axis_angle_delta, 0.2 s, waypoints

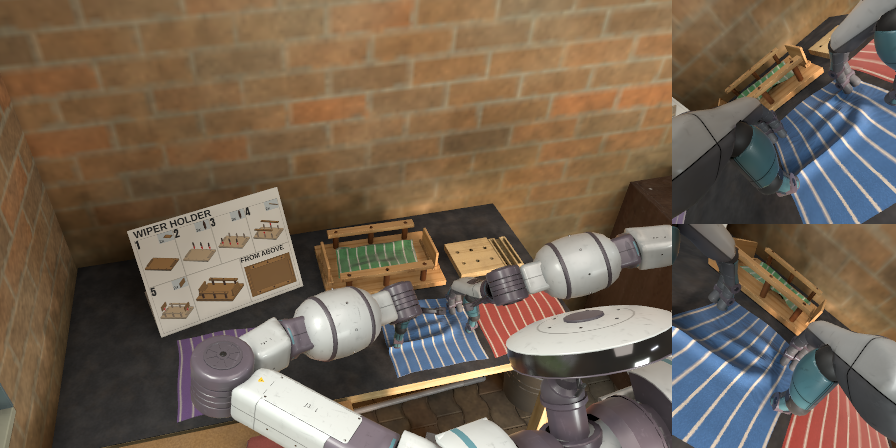R 652 -130 27, 0 1 -100, 100 1 0, 53, tips 21 22 153, 30 95 155, 6 95 155. L 672 62 39, 0 1 -100, -96 27 0, 72, tips 21 -12 153, 30 -104 155, 6 -105 155. Base. Camera -265 565 1261, 73 -26 -63, -35 -94 -1

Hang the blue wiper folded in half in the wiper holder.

right position: -0.1 0.0 -0.1; rotation: -0.06 -0.99 -0.16 0.1; gripper: 5.3; thumb: 0.0 -0.1 0.0; index: 0.0 0.0 0.0; middle: 0.0 0.0 0.0
left position: -0.7 0.1 -0.6; rotation: 0.87 0.24 0.42 0.1; thumb: 0.0 0.0 0.0; index: 0.0 0.0 0.0; middle: 0.0 0.0 0.0
base: 0.0 0.0 0.0
